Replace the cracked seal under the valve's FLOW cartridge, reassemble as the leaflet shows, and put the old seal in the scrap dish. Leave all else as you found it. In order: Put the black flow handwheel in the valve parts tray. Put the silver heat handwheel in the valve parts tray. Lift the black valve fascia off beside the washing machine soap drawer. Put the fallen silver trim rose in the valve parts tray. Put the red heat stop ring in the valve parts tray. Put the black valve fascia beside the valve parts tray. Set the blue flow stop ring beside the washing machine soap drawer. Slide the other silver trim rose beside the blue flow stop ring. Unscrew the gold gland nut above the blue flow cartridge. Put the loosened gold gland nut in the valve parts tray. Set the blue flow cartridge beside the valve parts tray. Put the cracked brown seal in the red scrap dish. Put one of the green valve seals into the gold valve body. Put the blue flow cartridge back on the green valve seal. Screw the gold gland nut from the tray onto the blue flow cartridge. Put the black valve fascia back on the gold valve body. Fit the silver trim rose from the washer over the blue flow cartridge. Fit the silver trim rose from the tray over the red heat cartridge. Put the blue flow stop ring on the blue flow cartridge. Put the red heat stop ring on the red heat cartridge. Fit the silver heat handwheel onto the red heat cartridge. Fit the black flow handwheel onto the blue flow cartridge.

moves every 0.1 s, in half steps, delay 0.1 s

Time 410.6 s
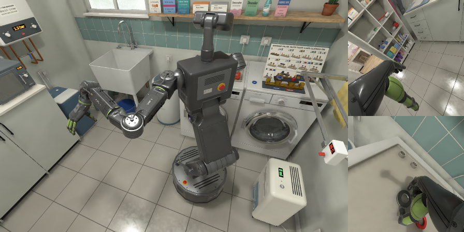C544 R573713638501600500529500596037t515511613i515582613m506544574r490540566l479539560e581675541 L371656402500600500579500561096t515512623i521394624m504394625r487393622l472396602e450628370

R502508498
hold
hold
R502506500
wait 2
R502508500t502512494i502488494
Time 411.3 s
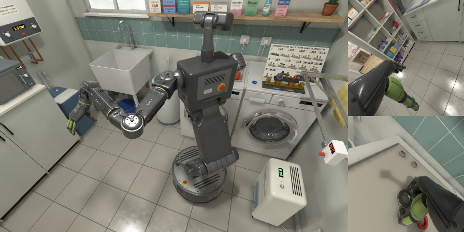C544 R573714638501600500529500596036t515512612i515582613m506544574r490540566l479539560e581675541 L371656401500600500579500561096t515512623i521394624m504394625r487393622l472396602e450628370

R502510500
Rt501508496i501490496
R502504500t498498502i499501501m500500499r500500499l500500499
Rt499499503i500500502m500500497r500500497l501500497
hold
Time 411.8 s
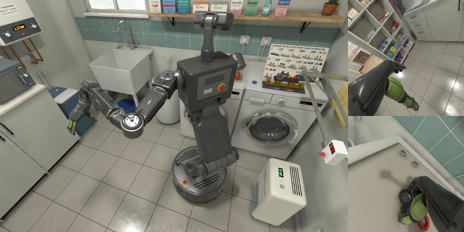C544 R573715639501600500529500596030t516515609i516578610m506544574r490540566l478539559e581675541 L371656401500600500579500561096t515512623i521394624m504394625r487393622l472396602e450628370

Rt500502499i500497498m500500497r500500497l501500497
R502506498m500500497r500500497
hold
Rm500500497r500501498l500501498
hold
R502500498
